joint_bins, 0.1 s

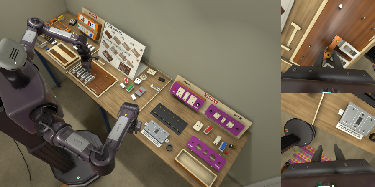R joints 108 69 -120 110 -75 2 85, 423 -337 133, 0 1 -100, 71 -71 0, 37. L joints 92 61 -115 103 -67 -4 -94, 437 313 59, -1 0 -100, -70 -72 0, 28. Torso joints 811. Base. Camera 215 -730 1270, 30 44 -85, 83 -56 0

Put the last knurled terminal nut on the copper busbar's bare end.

128 128 128 128 128 128 128 87 129 129 129 129 126 129 129 66 128 128 128 128
